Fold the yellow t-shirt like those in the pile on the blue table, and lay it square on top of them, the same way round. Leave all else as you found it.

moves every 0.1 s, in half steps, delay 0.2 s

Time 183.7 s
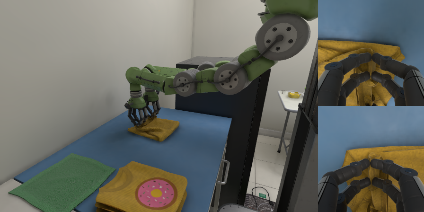C521 R486611504504600498587496450000t519491644i518507643m482508643r482492643e564543485 L470609474503600499413503550000t518508644i518493643m482492643r482508644e534542425

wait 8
R506486500
R504484500t500521488i500471482m500470482r500530481 L511492491t500480489i500529482m500530482r500469481
R502484502t500519490i500473484m500472484r500528483 L508490493t500482490i500527484m500527484r500471483
R500482502t500514494i500480490m500479490r500521489 L506490492t500487494i500519490m500520490r500479489
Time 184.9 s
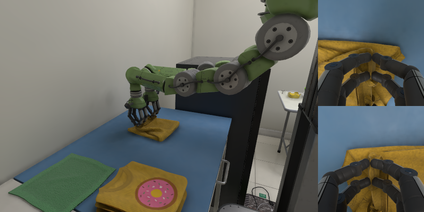C521 R486611504504600498587496450000t519491644i518507643m482508643r482492643e564543485 L470609474503600499413503550000t518508644i518493643m482492643r482508644e534542425

R500480502502500504500t500501499i500497499m500496498r500505498 L506490492t500499500i500503499m500504499r500495498
R498478504502500506500t500492502i500510503m500509503r500492502 L504490492t500508502i500490503m500491502r500508502
R496476504t500492502i500511504m500509503r500491503 L509494491t500508503i500489504m500491503r500509503
R496474504t500490502i500515503m500513503r500487503 L511492491500502500500t500511502i500486503m500487502r500513502
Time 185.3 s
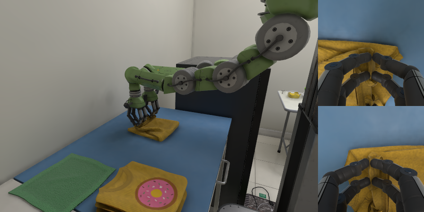C521 R485610504504600498587495450001t519490644i518507643m482508644r482491644e563541486 L469609475503600498413504550001t518509644i518493643m482492644r482508644e532541425

R498472504t500495501i500508501m500507501r500493501 L511488489t500506501i500493501m500493501r500508501
R500470502i500503500 L513478489t500503500r500504500
R502464502 L519482483
R506460498 L519478483
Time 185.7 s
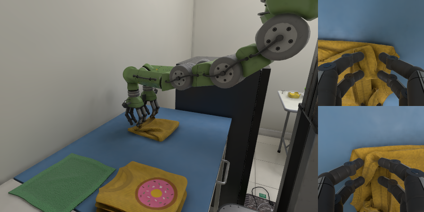C521 R483610505504600498587495450024t519480647i518520647m482520647r482480647e561540486 L467609476504600498414505550024t518520647i518480647m482480646r482520647e530537427

R508458497 L517470485502500504500r500499500
R512462493 L519466485
R516464493 L519462487
R514470495 L517468489
